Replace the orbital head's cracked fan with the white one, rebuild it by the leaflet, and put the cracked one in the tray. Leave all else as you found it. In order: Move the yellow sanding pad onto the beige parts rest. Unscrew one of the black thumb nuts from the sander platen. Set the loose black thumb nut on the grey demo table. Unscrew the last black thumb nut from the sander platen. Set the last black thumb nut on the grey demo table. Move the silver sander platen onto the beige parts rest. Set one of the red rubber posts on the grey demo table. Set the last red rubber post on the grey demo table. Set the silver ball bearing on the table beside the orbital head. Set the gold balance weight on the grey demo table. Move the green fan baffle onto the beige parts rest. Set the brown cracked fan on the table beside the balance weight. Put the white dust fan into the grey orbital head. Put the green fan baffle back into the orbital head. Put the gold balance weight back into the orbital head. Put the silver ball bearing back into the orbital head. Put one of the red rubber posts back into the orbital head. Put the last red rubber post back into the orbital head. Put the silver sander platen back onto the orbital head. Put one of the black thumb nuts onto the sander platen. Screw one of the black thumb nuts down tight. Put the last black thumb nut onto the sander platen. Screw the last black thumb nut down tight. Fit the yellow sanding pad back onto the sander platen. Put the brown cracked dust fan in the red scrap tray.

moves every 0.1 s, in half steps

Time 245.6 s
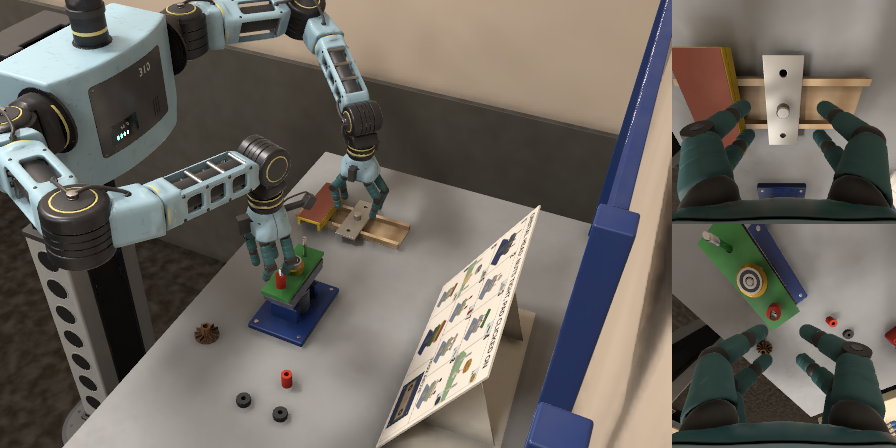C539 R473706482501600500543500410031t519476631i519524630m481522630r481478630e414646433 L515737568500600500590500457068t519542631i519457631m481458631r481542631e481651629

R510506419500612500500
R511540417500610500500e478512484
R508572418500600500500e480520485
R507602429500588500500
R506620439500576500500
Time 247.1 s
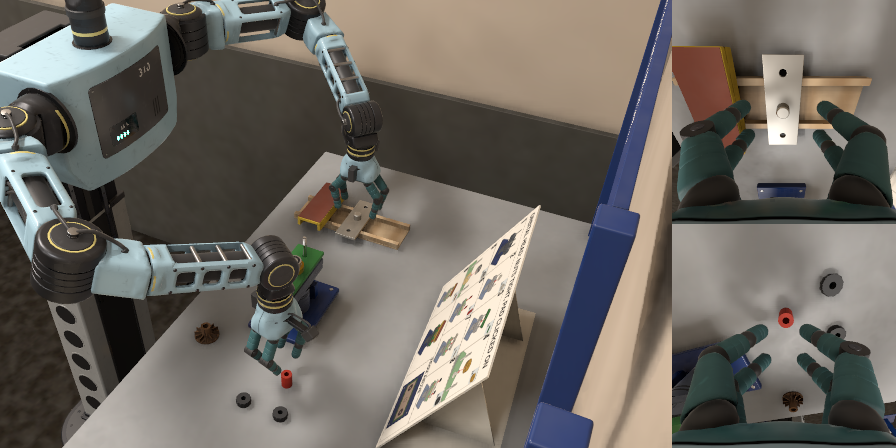C539 R477737457500600500436500424032t519476631i519524631m481523631r481477631e409658430 L515737568500600500590500457068t519542631i519457631m481458631r481542631e481651629

R498530499
R496542499
R496548499
R496544499
R496538499
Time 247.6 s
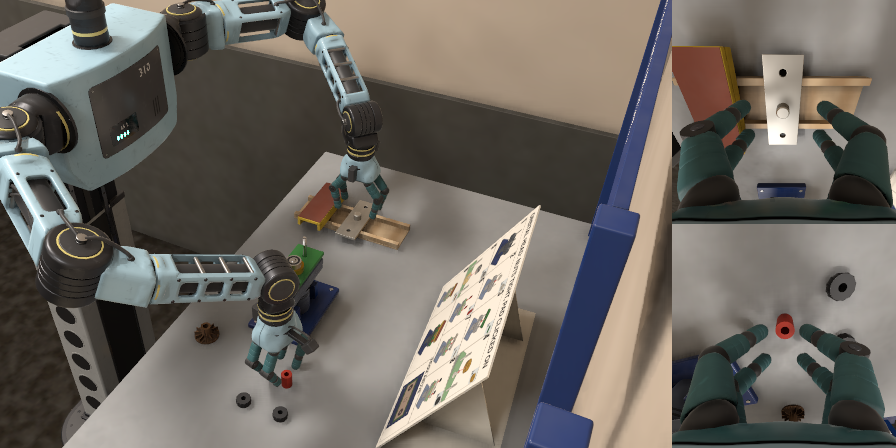C539 R477745456500600500436500423032t519476631i519524631m481523631r481477631e410662432 L515737568500600500590500457068t519542631i519457631m481458631r481542631e481651629

R498524499
hold
hold
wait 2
Rt500511500i500487499m500489500r500511500
hold
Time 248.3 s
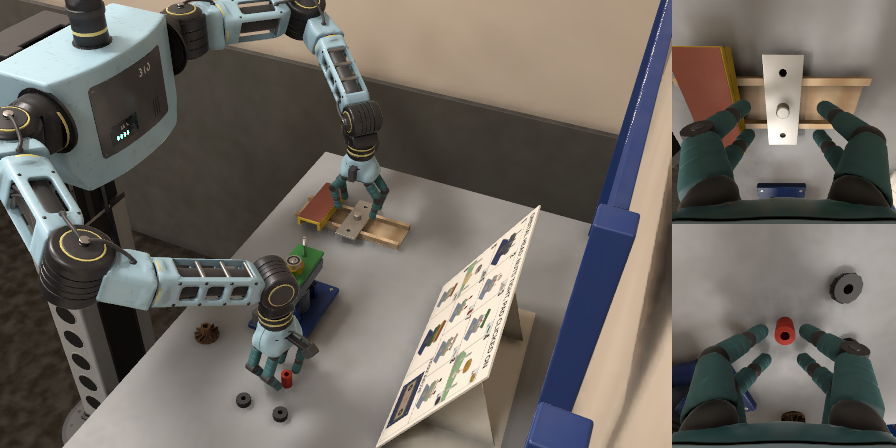C539 R477747456500600500436500423028t519478631i519522631m481522631r481478631e410663432 L515737568500600500590500457068t519542631i519457631m481458631r481542631e481651629

Rt500511500i500489500m500489500r500511500
Rt500501500i500496499m500496499r500504499
Rt500503498i500491496m500494497r500506497
Rt500506496i500486493m500491495r500509495
R498490499i500488495m500492496r500508496
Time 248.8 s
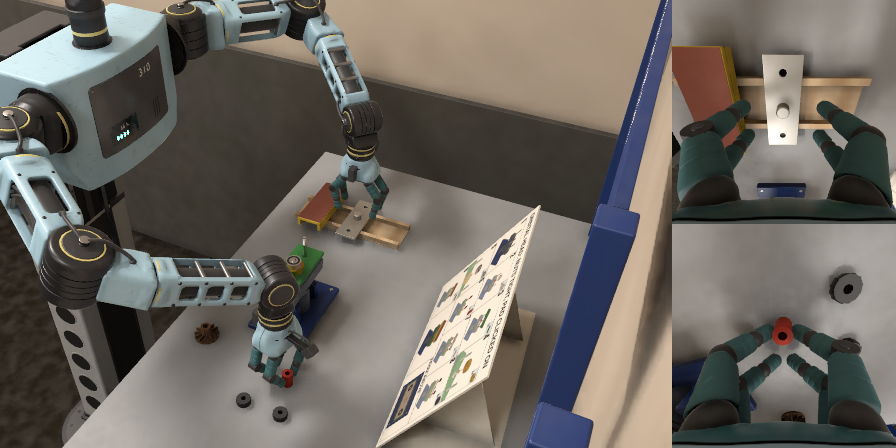C539 R477747456500600500436500423014t519484631i519514631m481509629r481491629e410663432 L515737568500600500590500457068t519542631i519457631m481458631r481542631e481651629

R498470499t500510497i500487495m500493497r500507497
R497442501i500488496
R499418504500502500500
R501398511500506500500i500487495
R501384522500514500500
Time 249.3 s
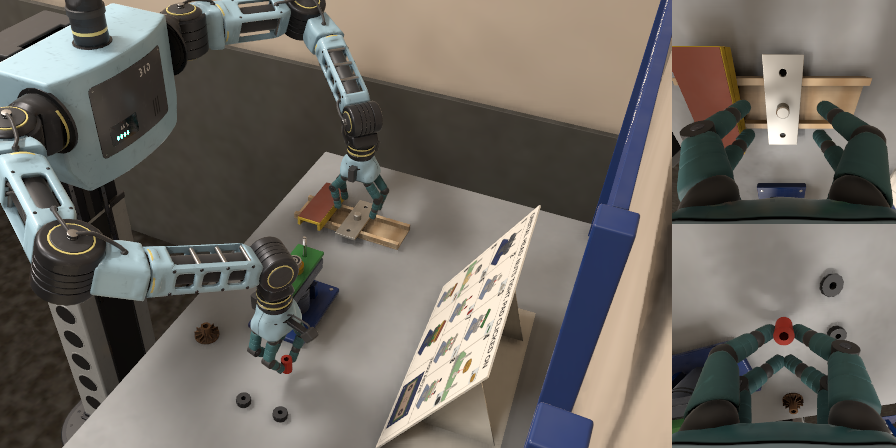C539 R477735457501600500435500424013t519485631i519515631m481506628r481494628e408658430 L515737567500600500590500457068t519542631i519457631m481458631r481542631e481651629

R504376531501520503500e505444497
R504372537501524503500
R508372547501526503500
R509376556499528502500
R513394574500542500500
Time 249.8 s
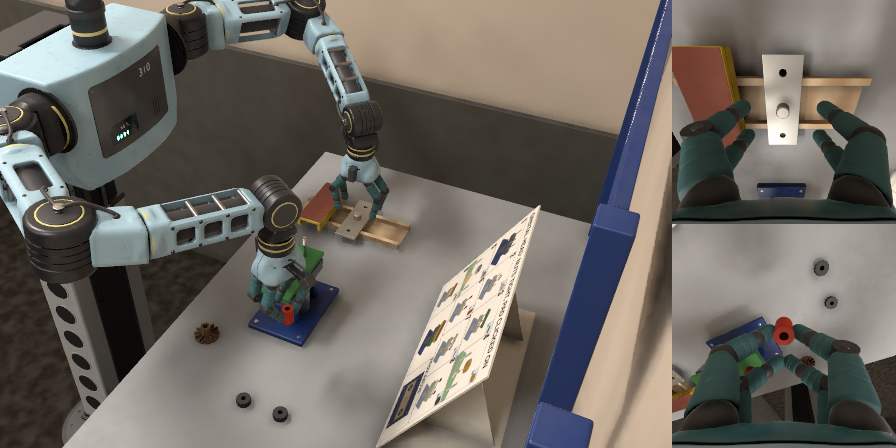C539 R479710465501600500424501435013t519485631i519515631m481506628r481494628e410647430 L515737568500600500590500457068t519542631i519457631m481458631r481542631e481651629

R516420596500562500500
R520450616502578501500
R525474628501586503500
R525490635502588501500
R525498635500588500500
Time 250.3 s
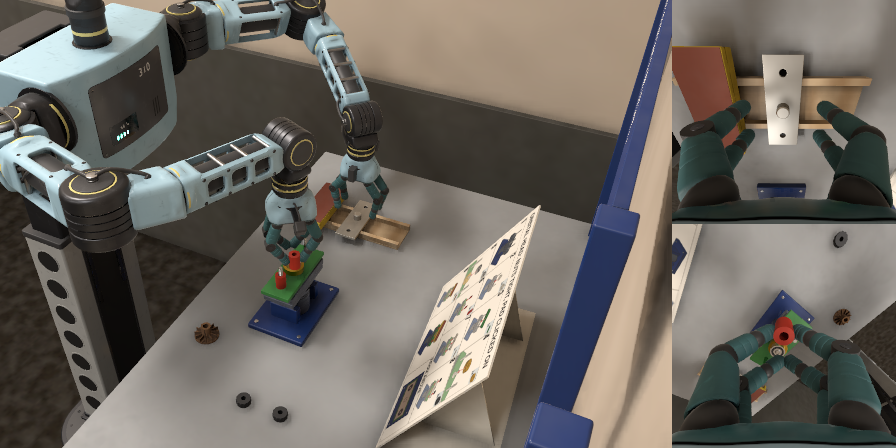C539 R483699487500600500402500481013t519485631i519515631m481506628r481494628e422642441 L515737568500600500590500457068t519542631i519457631m481458631r481542631e481651629

R525500635500586500500e567486590
R524504630500586500500e561488594
R519514614501576498500e550498584
R513530587501558498500
R509542556501536498500
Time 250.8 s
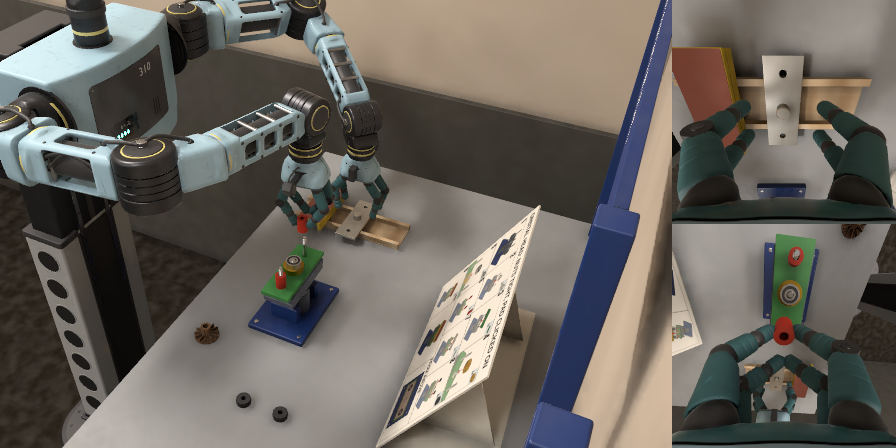C539 R488700512499600499406500535013t519485631i519515631m481506628r481494628e434642458 L515737568500600500590500457068t519542631i519457631m481458631r481542631e481651629

R503548528503518499500
R498540512
R497526503
hold
hold
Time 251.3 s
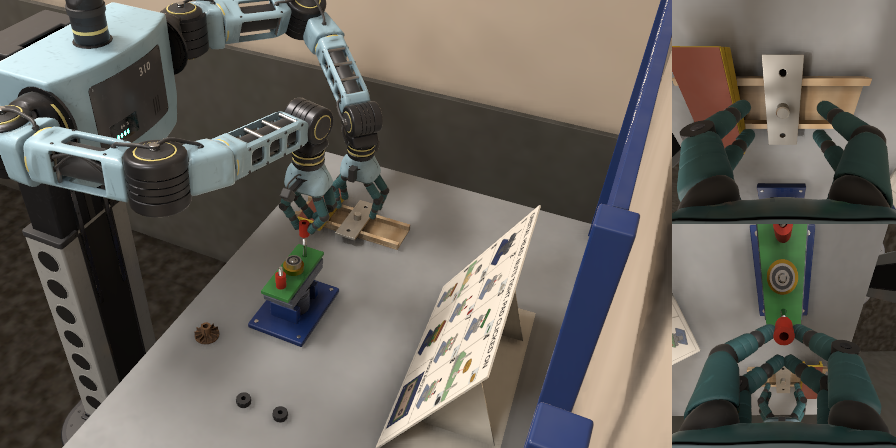C539 R489707516500600500410500543013t519485631i519515631m481506628r481494628e435645461 L515737568500600500590500457068t519542631i519457631m481458631r481542631e481651629

hold
hold
hold
hold
R497502497
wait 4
R496504499
R496508499
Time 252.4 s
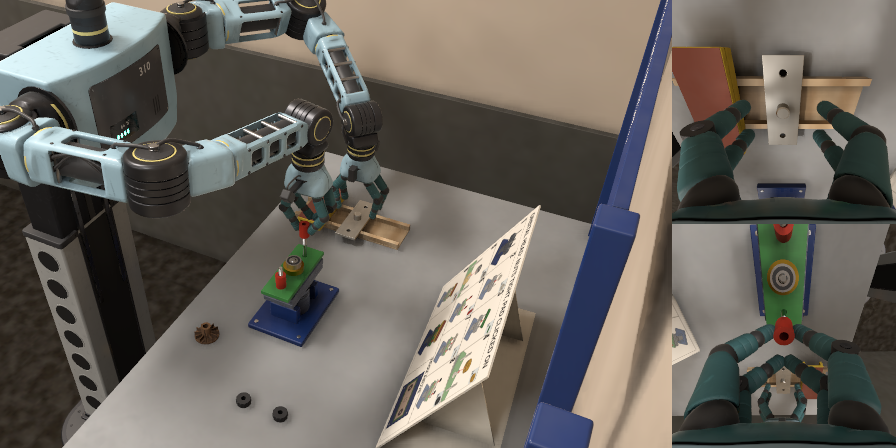C539 R489708515500600500409500542013t519485631i519515631m481506628r481494628e435645461 L515737568500600500590500457068t519542631i519457631m481458631r481542631e481651629

R496512499t500507498i500485494
R498514499
R498514499
R496514499498500499500
R496514499
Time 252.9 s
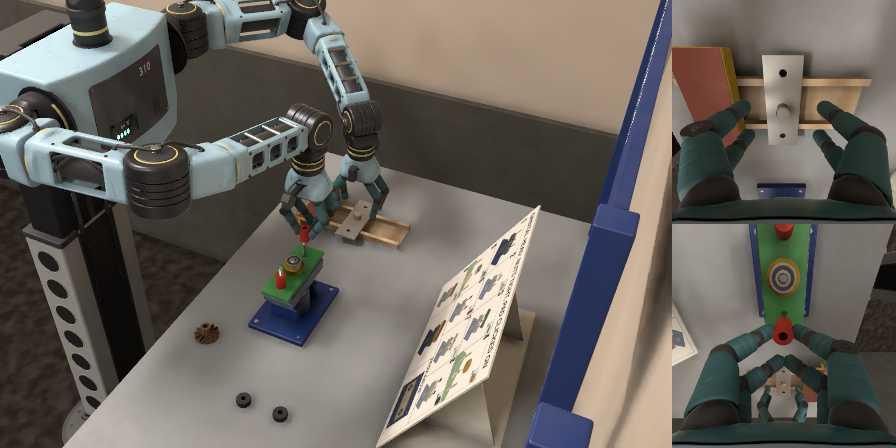C539 R489710515500600500409500543013t519485631i519514631m481506628r481494628e435646461 L515737568500600500590500457068t519542631i519457631m481458631r481542631e481651629

R496516499
R498516499
R498516499
R496514499
R496514499
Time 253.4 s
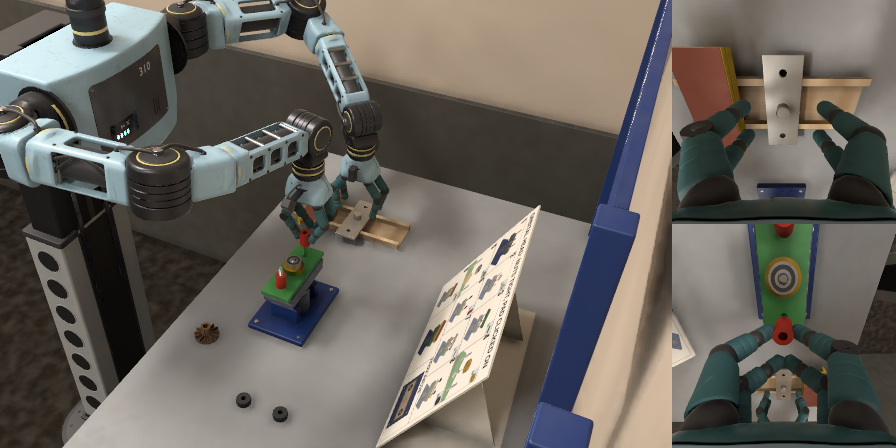C539 R489713515500600499409500542013t519485631i519514631m481506628r481494628e435648461 L515737568500600500590500457068t519542631i519457631m481458631r481542631e481651629

R496514499
R498516499
R498516499
R496516499
R496516499
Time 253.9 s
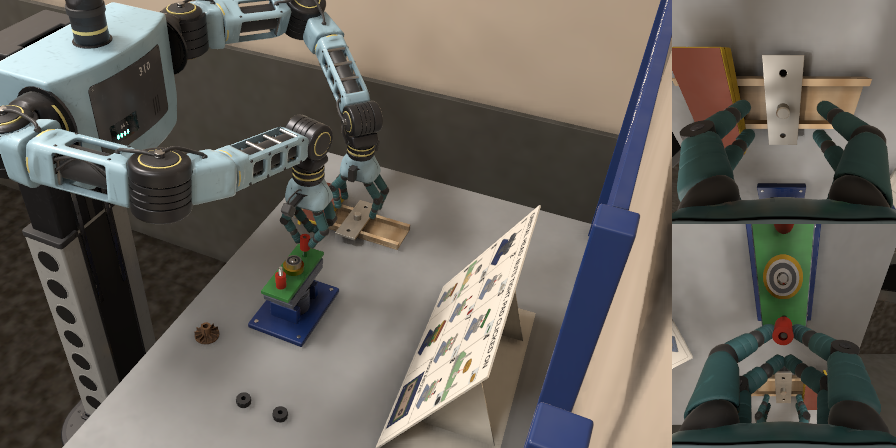C539 R489716515500600500409500543013t519485631i519514631m481506628r481494628e435649462 L515737568500600500590500457068t519542631i519457631m481458631r481542631e481651629

R497516497
R499514497
R498514499
R498514499
R498516499
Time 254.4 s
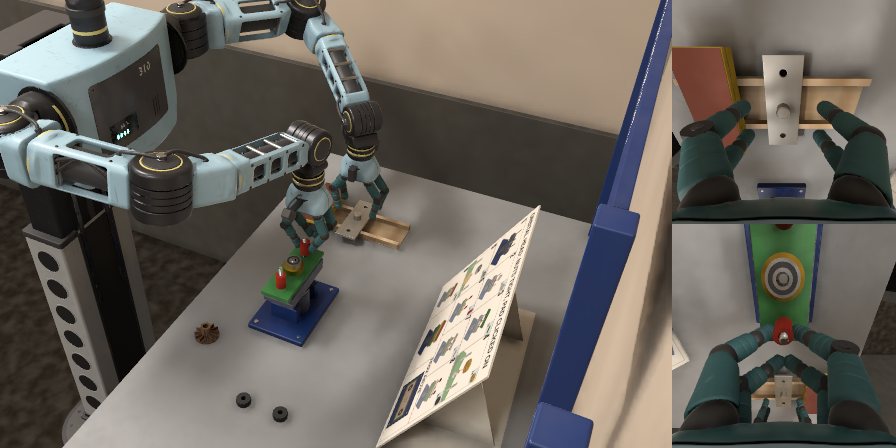C539 R489719515500600499409500542013t519485631i519514631m481506628r481494628e436650462 L515737568500600500590500457068t519542631i519457631m481458631r481542631e481651629

R498516499
R496516499
hold
hold
hold
L496514499t500497500i500504500m500503500r500497500
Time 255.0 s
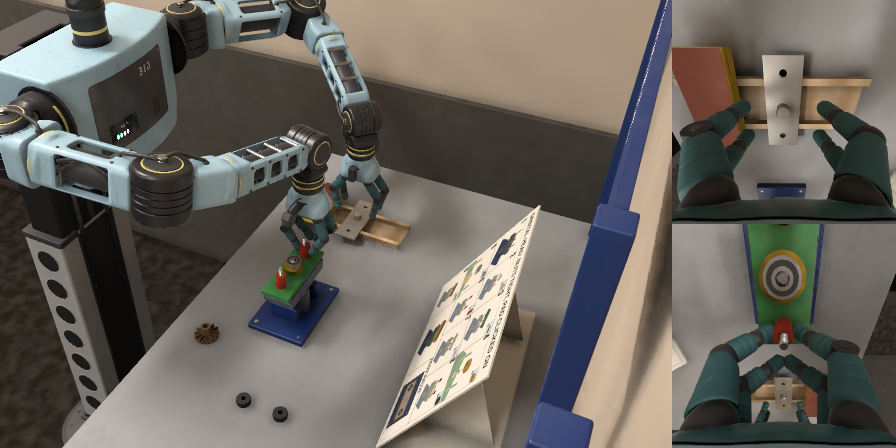C539 R489721515500600499409500543013t519485631i519514631m481506628r481494628e436651462 L515737568500600500590500457068t519542631i519457631m481458631r481542631e481651629

L496528499t500495500i500506500m500506500r500494500
L496540499t500498500i500503500m500503500r500497500
L496546499t500495500i500507500m500507500r500492500
L496542499t500501500i500499500m500499500r500501500
L496536501i500499500m500499500r500501500
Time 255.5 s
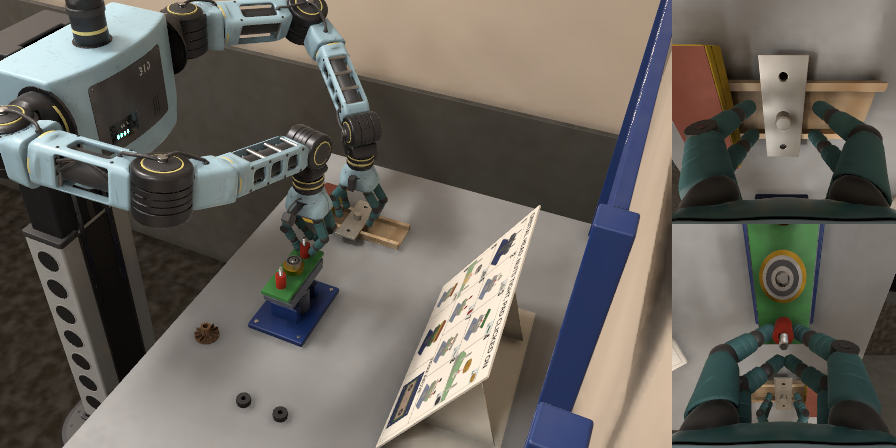C539 R489721515500600499409500542013t519485631i519514631m481506628r481494628e436651462 L514744568500600500590500457057t519537631i519463631m481463631r481536631e482653627

L496524501
hold
hold
hold
hold
Rt500504498i500493497m500498499r500502499 Lt500488500i500512500m500512500r500488500
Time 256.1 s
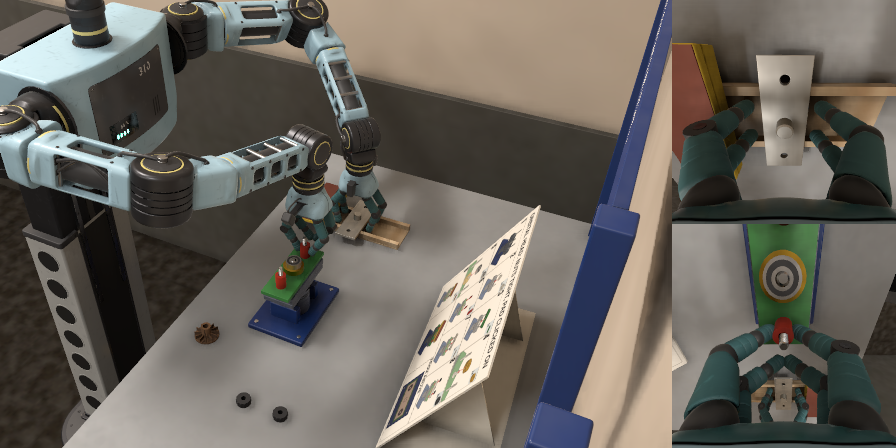C539 R489721515500600499409500542013t519485631i519514631m481506628r481494628e436651462 L514747568500600500590500457061t519539631i519461631m481461631r481539631e482655626

Rt501500500i500501500m500501500r500501500
Rt500498500i500502500m500502500r500498500 Lt500488500i500512500m500512500r500488500
Rt500496500i500504500m500504500r500496500 Lt500499500i500503499m500503499r500497499
Rt499489500i500510500m500512502r500487502 Lt500493498i500513497m500513497r500488497
Ri500510500m500514503r500485503 Lt500486496i500525492m500524492r500477493
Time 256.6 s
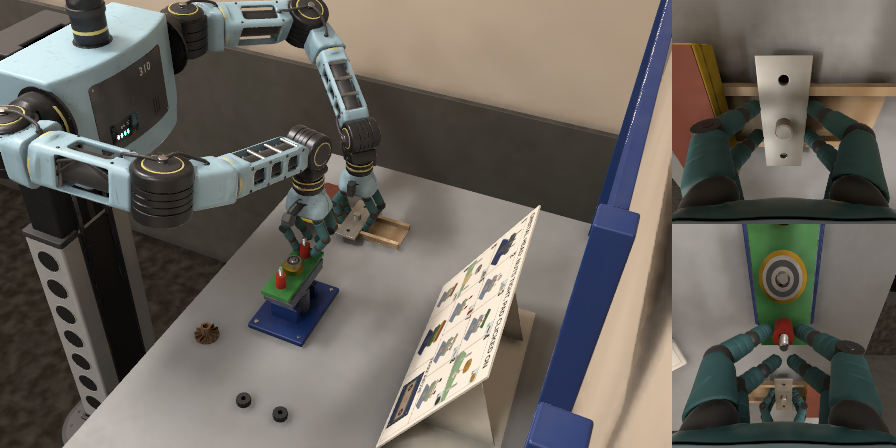C539 R489721515500600499409500542027t519477631i519521631m481513629r481487629e436651462 L514747568500600500590500457043t519530631i519470631m481470631r481530631e482655626

Rt500494500i500507500m500513503r500487503 Lt500481494i500529490m500529490r500472490
Rt500499500m500509502r500491502 Lr500472491
Lt500483495m500527491
Rm500503500r500497500 Lr500473491
R498488499m500502500r500498500 L496488499
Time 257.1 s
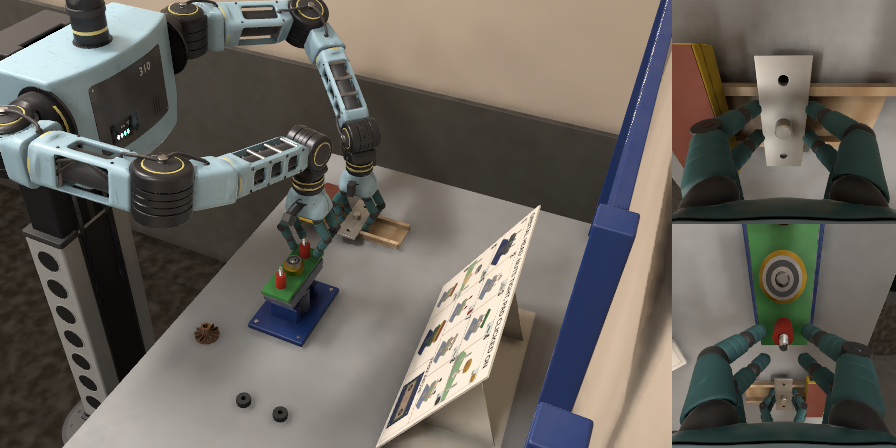C539 R489721515500600500409500542035t519474631i519525631m481524631r481476631e436651462 L514747568500600500590500457042t519529630i519471631m481471631r481529631e482655626

R498468499 L496466499
R496440494 L495436496
R493416489 L494412492
R489414465500482500500 L485396474
R482434429500450500500 L474392451
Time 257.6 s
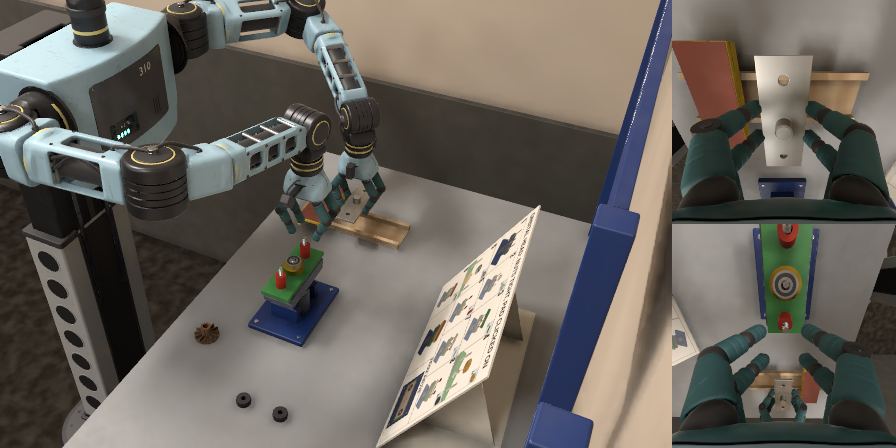C539 R488708513500600499408501538035t519474631i519526631m481525631r481475631e435646459 L513732566500600499590500457042t519529630i519471631m481471631r481529631e481651629

R477460391500420500500 L463394427
R472482368500404500500 L454398409e523462455
R469494359499398502500 L449402401502498501500e526458441
R468500356499396502500 L446404398
R467506358499396502500e430506426 L444412397
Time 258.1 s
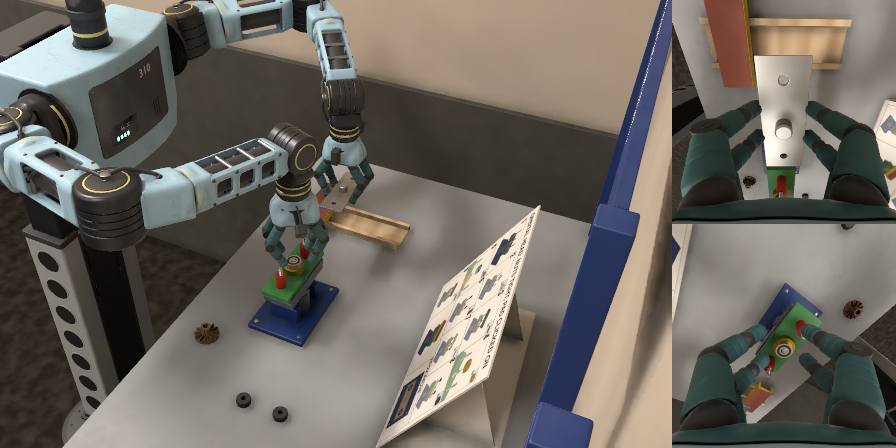C539 R483704486501600500404501473035t519474631i519526631m481525631r481475631e423644442 L505712547501600500591500458042t519529630i519471631m481471631r481529631e485643622

R469512359499394502500 L443420392
R470532363498398499500 L440436383
R471554372498408499500 L436458375
R474576382498418499500 L434474370
R475592391498424499500 L434488370
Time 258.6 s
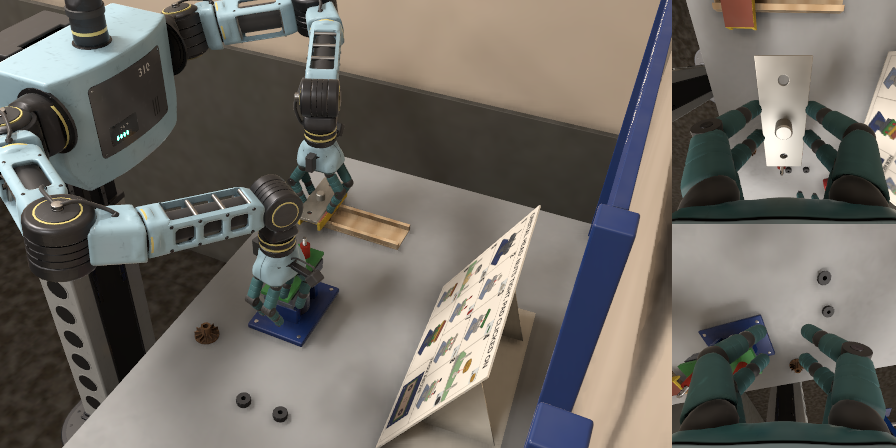C539 R478713460500600500440501420035t519474631i519526631m481525631r481475631e409647430 L493701523500600501591500458042t519529630i519471631m481471631r481529631e489637601

R477602398498428499500 L435498373
R478604402498428499500 L437506380
R478602408498432499500 L445520399
R480594415498438499500 L459538427
R485578432498450499500 L477550456
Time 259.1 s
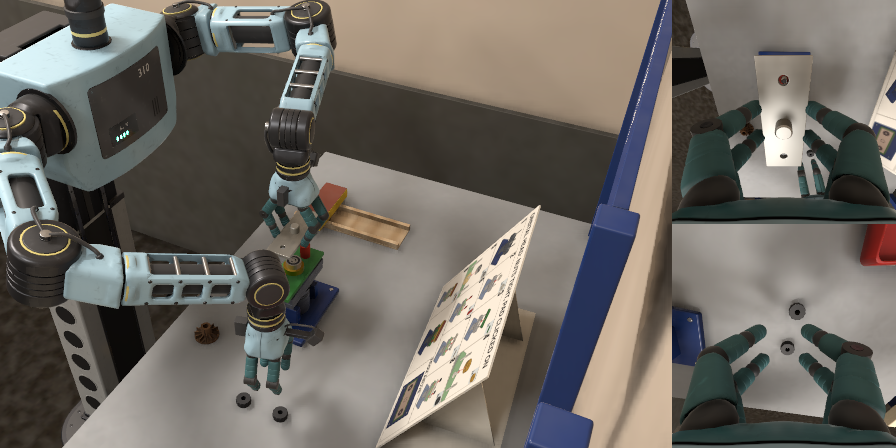C539 R474733440500600500484500401035t519474631i519526631m481525631r481475631e403655426 L482704502500600501591501458042t519529630i519471631m481471631r481529631e488638578

R489556452498462499500 L489556482
R492534472498476499500 L497546497
R496516488 L497530501
hold
hold
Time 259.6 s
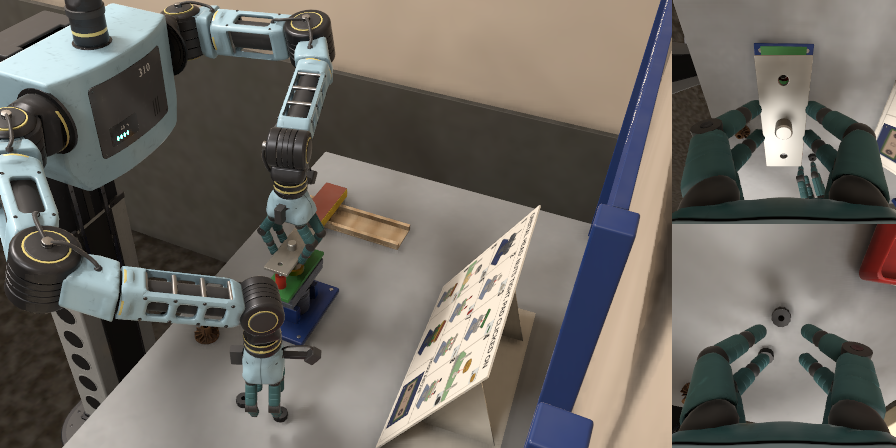C539 R473739435500600500497500400035t519474631i519526631m481525631r481475631e402658426 L482711500500600500591500458042t519529630i519471631m481471631r481529631e487642575

L499502504
hold
hold
hold
R501500504 L501500504
R502500507 L500502506
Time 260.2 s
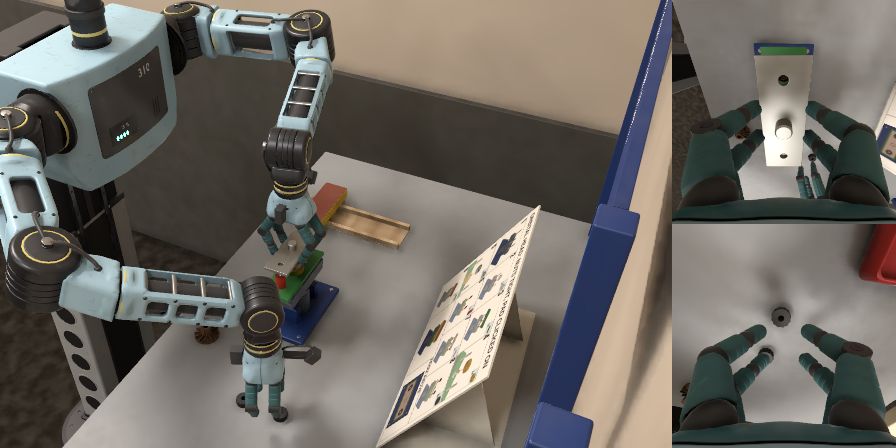C539 R474739435500600500497500400035t519474631i519526631m481525631r481475631e402658426 L482711500500600500591500458042t519529630i519471631m481471631r481529631e487642575

L499502508
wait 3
L499500502
hold
L499504502498502499500
L497508501
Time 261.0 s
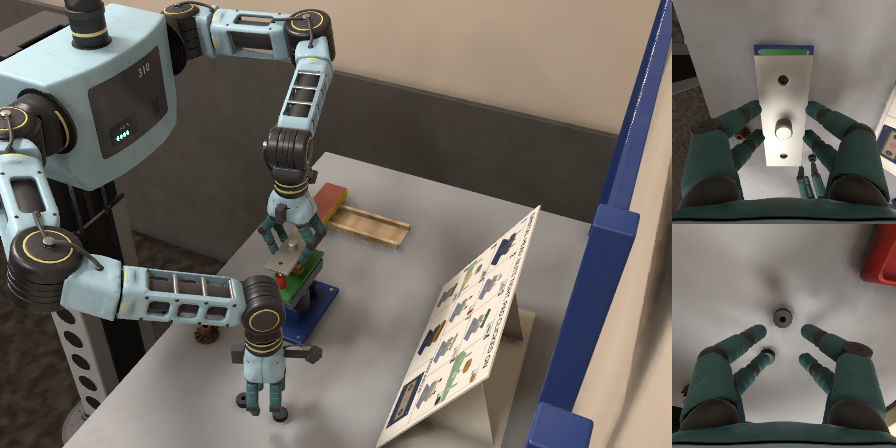C539 R474739435500600500497500400035t519474631i519526631m481525631r481475631e402658427 L482711500500600500591500458042t519529630i519471631m481471631r481529631e487642576

L497510501
L497512501
L499514502
L499514502
L499514502
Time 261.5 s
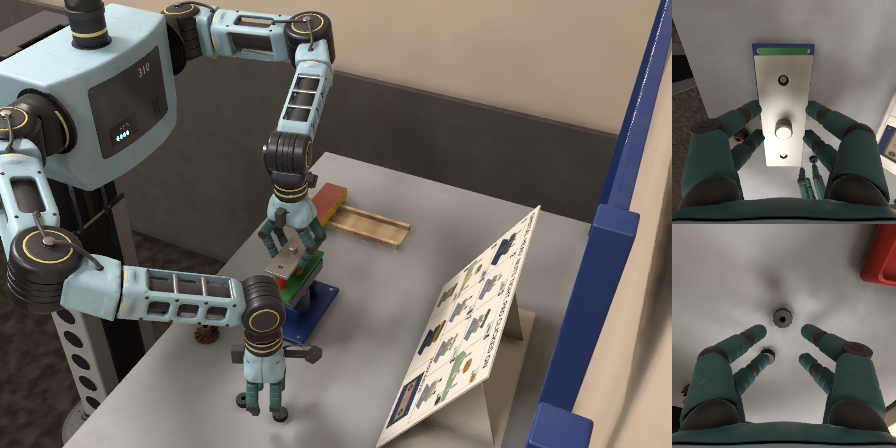C539 R474739435500600500497500400035t519474631i519526631m481525631r481475631e402658427 L482714500500600500590500457042t519529630i519471631m481471631r481529631e487644575

L499514504
L499514504
L499514504
L499514502
L499512502
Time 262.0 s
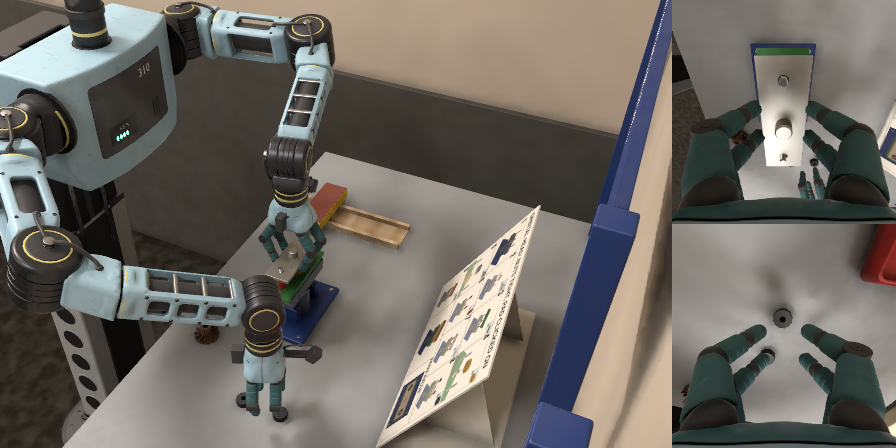C539 R474739435500600500497500400035t519474631i519526631m481525631r481475631e402658427 L482717500500600500590500457042t519529630i519471631m481471631r481529631e487645575

hold
L499504502500500500500
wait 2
R499502502
R499514504
R499528504
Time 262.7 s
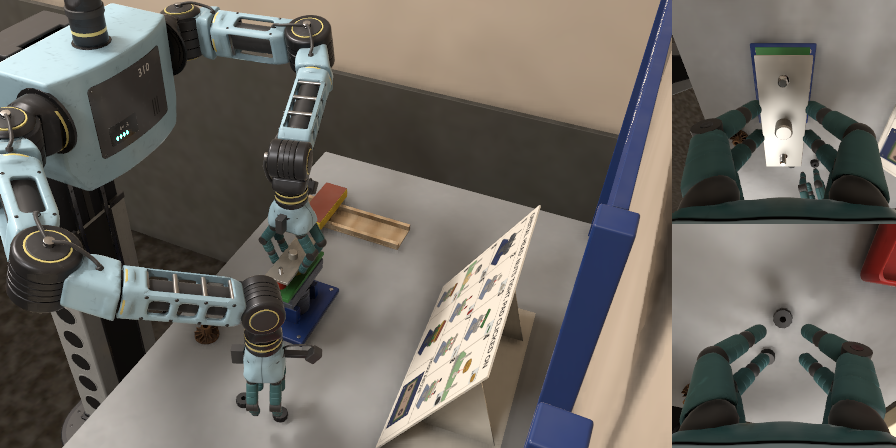C539 R474739436500600500497500400035t519474631i519526631m481525631r481475631e402658427 L482717500500600500590500457042t519529630i519471631m481471631r481529631e487645575

R499540504
R498546506
R498544506
R499536504
R497524503
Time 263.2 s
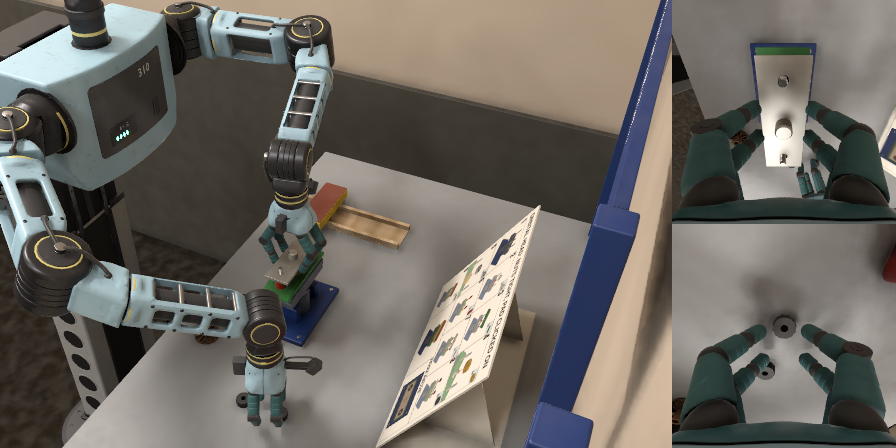C539 R474747436500600500497500400035t519474631i519526631m481525631r481475631e404662428 L482717500500600500590500457042t519528630i519471631m481471631r481529631e487645575

hold
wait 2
R499502502
hold
Rt500512500i500488500m500488500r500512500 Lt500492499i500515497m500514497r500486497
Lt500501500i500501500m500501500r500501500
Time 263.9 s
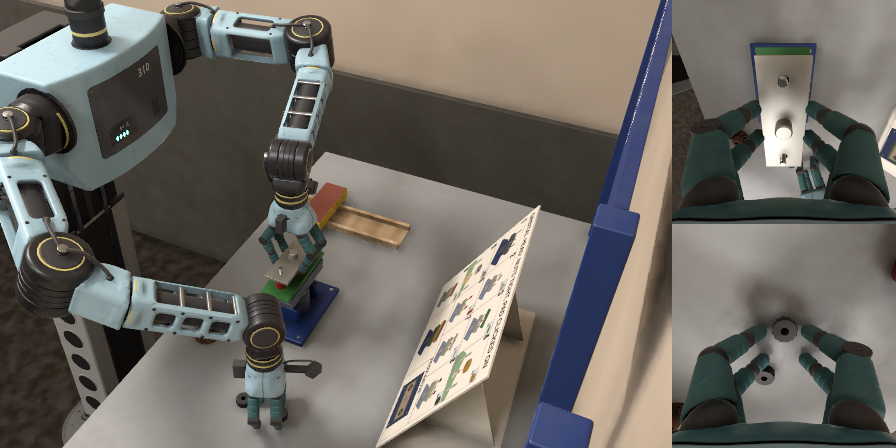C539 R474749436500600500497500400032t519476631i519524631m481524631r481476631e404663429 L482717500500600500590500457042t519529630i519470631m481471631r481529631e487645575

Rt500511500i500488500m500489500r500511500 Lt500502500i500498500m500498500r500502500
Rt500502499i500494498m500496499r500504499 Lt500504500i500496500m500496500r500504500
Rt500506496i500488494m500493496r500507496 Lt500510500i500490500m500490500r500510500
Rt500510495i500482492m500489494r500511494 Lt500513500i500486500m500486500r500513500
Ri500484493 Lt500510500i500490500m500490500r500510500
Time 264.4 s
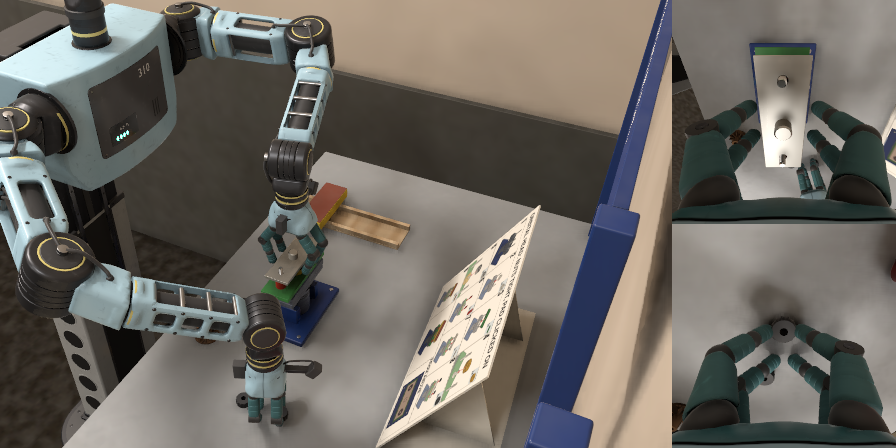C539 R474749436500600500497500400020t519482631i519518631m481510628r481490628e404663429 L482717500500600500590500457060t519538631i519462631m481462631r481538631e487645575

Rt500512497i500483494m500491497r500509497 L497500503i500495500
Rm500495498r500505498 Lt500501501m500499500
hold
R499488502 L499490504
R499464504 L499468504
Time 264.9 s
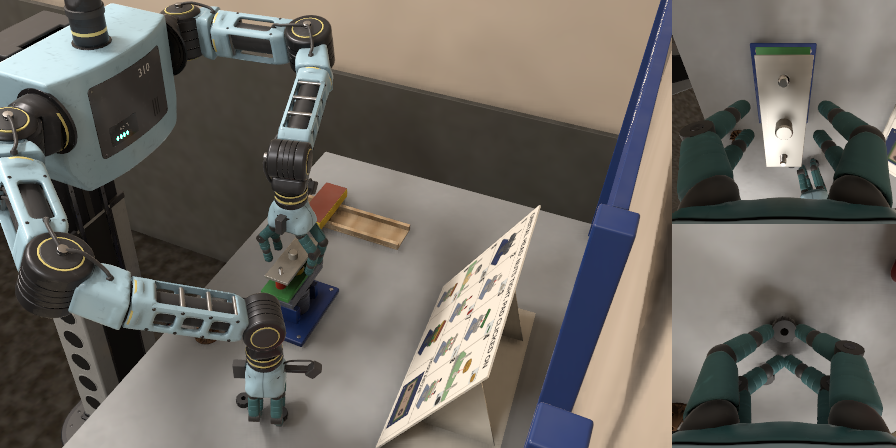C539 R474749436500600500497500400019t519483631i519519631m481506627r481494627e404663428 L482717500500600500590500457070t519543631i519457631m481457631r481543631e487645575

R499436508500494500500e493464489 L501444515
R500410519500484500500 L503426535
R503396537502460501500 L509432566
R507390561502428501500 L515454600
R511390580500400500500 L521480627e510480621
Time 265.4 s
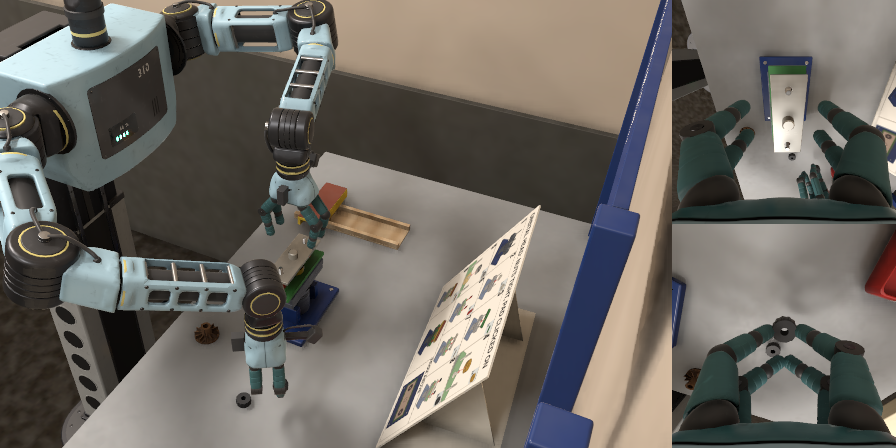C539 R474732440501600500516500401019t519483631i519519631m481506627r481494627e402655426 L483705508501600499590499457070t519543631i519457631m481457631r481543631e489639585

R513392593500384500500 L525500641
R514392597500378500500 L523516645
R511394599499376502500 L522532642
R511402599499376502500 L520548635
R512414597499376502500 L520564631
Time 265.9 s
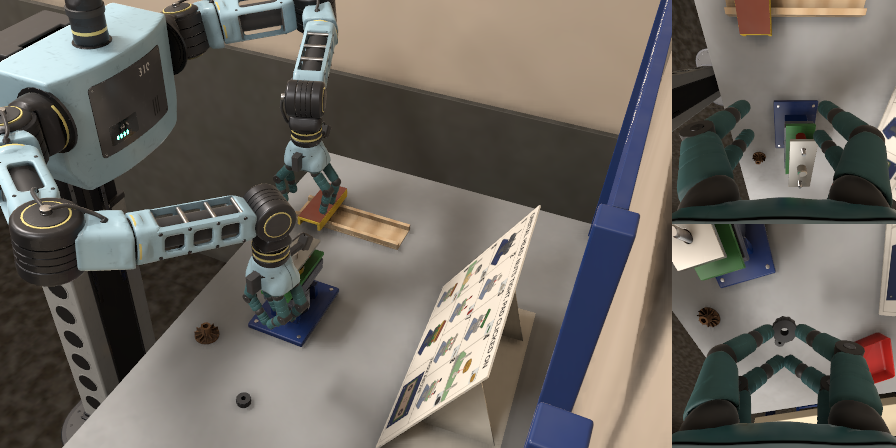C539 R477710459501600500583499444019t519483631i519519631m481506627r481494627e407647428 L488708536501600499590499457070t519543631i519457631m481457631r481543631e488640612

R512434597499376502500 L519574626502502501500
R512458597500376500500e547478535 L518580624
R510486590500388500500 L518582622
R507514574502408501500 L517582620
R504536552502434501500 L517578613
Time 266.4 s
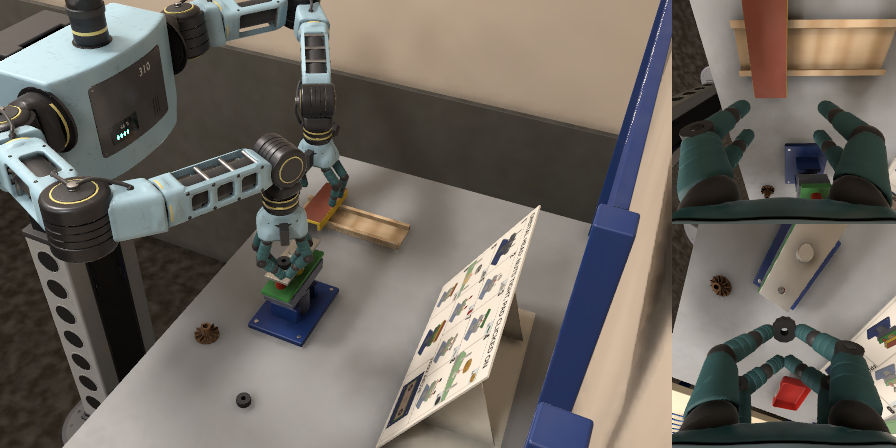C539 R480702478500600500597500522019t519483631i519519631m481506627r481494627e416643435 L492723561500600499590500456070t519543631i519457631m481457631r481543631e478647634

R501550530 L514570604
R500544513 L510556583
R499530504 L508540559
L503524537
L501512517
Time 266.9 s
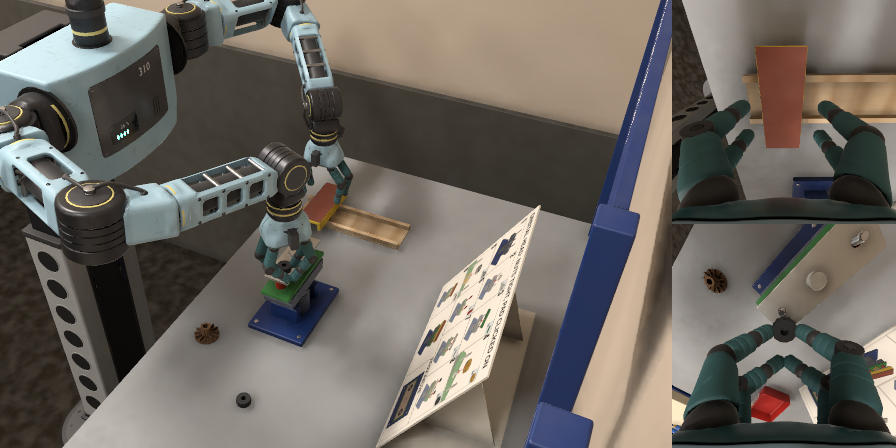C539 R480709482500600500593500538019t519483631i519519631m481506627r481494627e418646437 L495734577500600499590500456070t519543631i519457631m481457631r481543631e469651644

hold
hold
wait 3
R497500497
R495502496 L497500495
R495502496
